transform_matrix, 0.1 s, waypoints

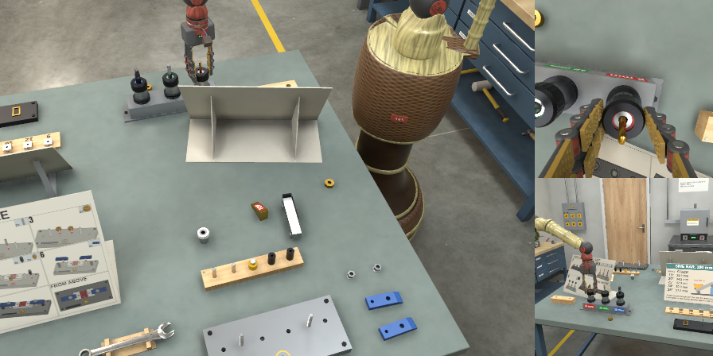R 367 -677 126, 0 -1 -100, -67 75 0, 48. Base. Camera 1595 -202 1146, -63 -12 -76, -23 97 4
matrix: -0.745 -0.667 -0.001 0.367 -0.667 0.745 -0.005 -0.677 0.005 -0.003 -1.000 0.126; gripper: 0.048
base: 0.000 0.000 0.000

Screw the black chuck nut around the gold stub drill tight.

matrix: -0.975 0.220 0.017 0.367 0.220 0.975 -0.017 -0.677 -0.020 -0.013 -1.000 0.126; gripper: 0.036
base: 0.001 0.000 0.000
